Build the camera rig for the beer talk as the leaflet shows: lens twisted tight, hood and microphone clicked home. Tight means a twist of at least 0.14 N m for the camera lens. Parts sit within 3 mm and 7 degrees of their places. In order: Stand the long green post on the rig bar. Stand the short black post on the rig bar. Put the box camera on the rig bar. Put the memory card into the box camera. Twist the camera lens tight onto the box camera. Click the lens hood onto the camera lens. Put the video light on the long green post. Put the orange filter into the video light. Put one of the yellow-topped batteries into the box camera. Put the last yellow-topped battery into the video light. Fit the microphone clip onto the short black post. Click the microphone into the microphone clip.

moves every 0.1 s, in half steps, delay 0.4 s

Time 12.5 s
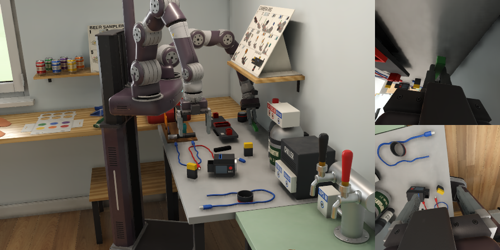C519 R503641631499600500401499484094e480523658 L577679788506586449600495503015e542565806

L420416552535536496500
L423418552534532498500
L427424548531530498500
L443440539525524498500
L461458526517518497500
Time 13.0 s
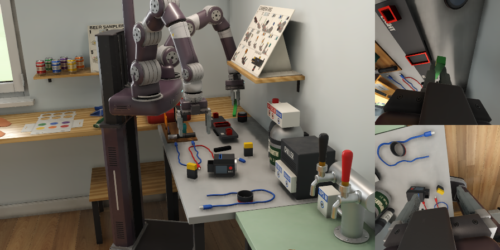C519 R503641631499600500401499484094e480523658 L555657802500597477595493470015e525537801

L479476515508510500500
hold
hold
hold
hold
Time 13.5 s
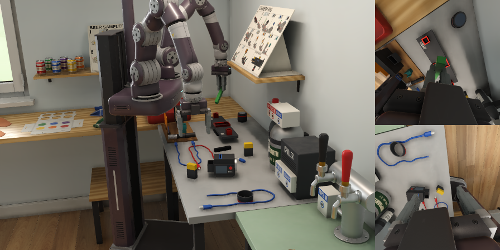C519 R503641630499600500401499484094e480523658 L541641811501600499586499449015e510524796

B498499506
B494496517
B489493529
B484490540
B481487551
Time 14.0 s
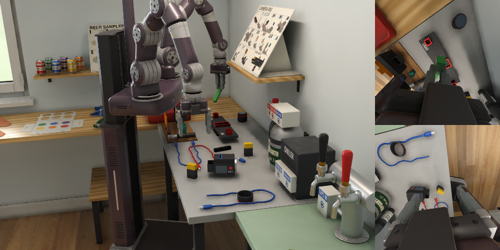C519 R503641631499600500401499483094e480523658 L540641812500600500586500449015e509524797

L496498499 B478485560
B475483567
B473481572
B472480576
B472480578
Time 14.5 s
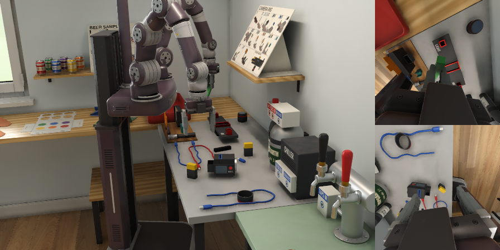C519 R509641636500600500405499470094e482523660 L520641820500600500592500462015e489524801

B472480578
B472480576
B474481572
B476483566
B479485558
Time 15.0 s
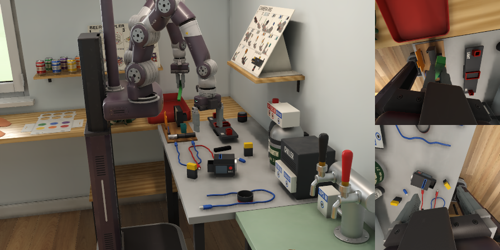C519 R518641647499600500417499445094e486523663 L478641828500600500599500488015e453524801

B482488549
B486490539
B490493528
B494496515
hold
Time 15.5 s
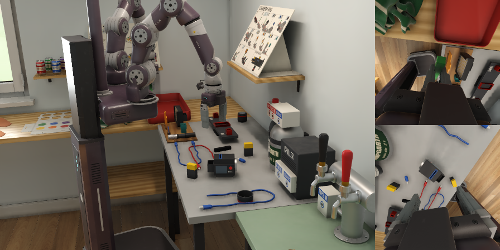C519 R524641659500600500433499426094e489523667 L441641825500600500599500513015e425524793

hold
hold
hold
hold
L520498500506512497500
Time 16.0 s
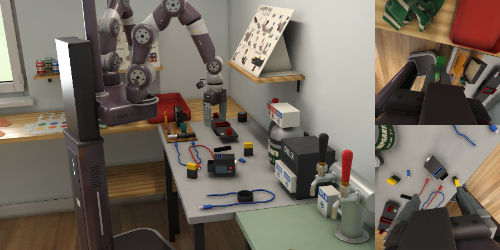C519 R525641663500600500438499422094e489523668 L431641822500600500598500520015e418524790

L544498502510528496500
L572498505516542493500
L595498506521552490500
L607498505524558488500
L613498505526560486500
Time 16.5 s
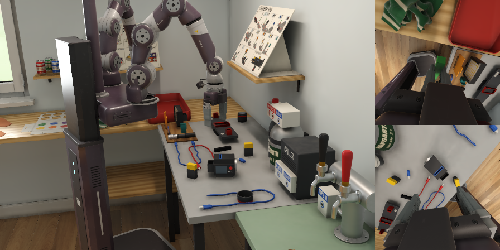C519 R525641663500600500438499422094e489523668 L434641823501600502599499514015e421524789

L620498506526558486500
L626500506527558485500
L630506505530558485500
L634510504531556484500
L639512500531554481500
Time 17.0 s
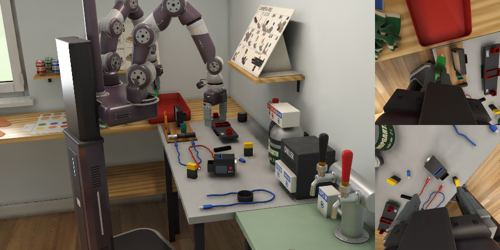C519 R525641663500600500438499422094e489523668 L460641824514597519593493464015e432526786

L640514498529552475500
L639518497522552468500
L636522497515552463500
L629522495513552462500
L615520495513548465500
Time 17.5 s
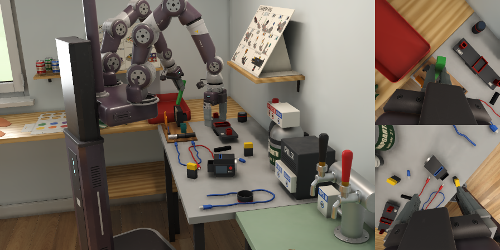C519 R525641663500600500438499422094e489523668 L500645827544585531559499419015e447536787

L579524496510534473500
L542530498506518483500
L516520499504508490500
hold
hold
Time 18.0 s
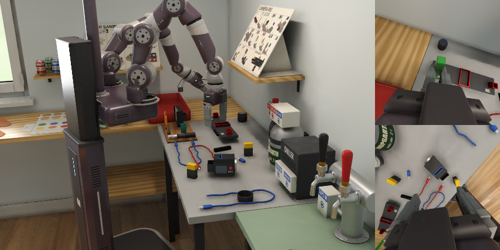C519 R525641663500600500438499422094e489523668 L530650826574566516522499402015e459555795

hold
hold
hold
hold
hold
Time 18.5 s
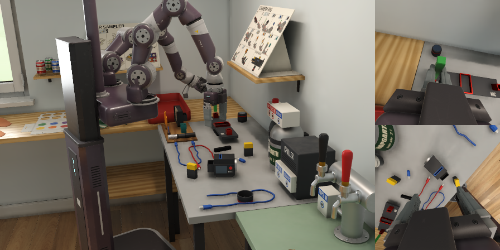C519 R525641663500600500438499422094e489523668 L534654826578561513516500401015e461559797

hold
L499496501
hold
hold
L497498500
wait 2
L499504501
L499510501500502497500
L499510501
L499508501
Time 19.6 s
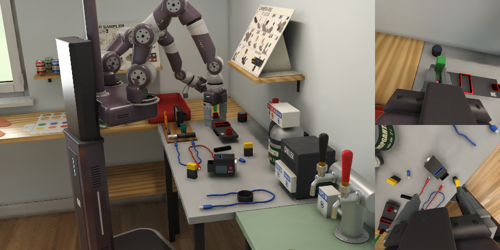C519 R525641663500600500438499422094e489523668 L534654826578561513516500401015e460559797

L497506500
L499508499
L499514499
L499522499
L497526500
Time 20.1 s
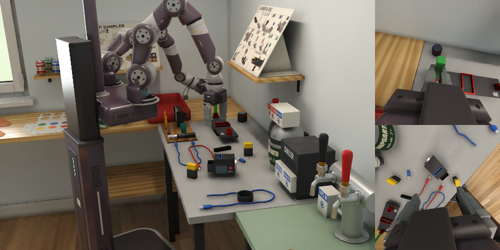C519 R525641663500600500438499422094e489523668 L534657827579560512515500401015e461562798

L497524500
L497514500
hold
hold
hold
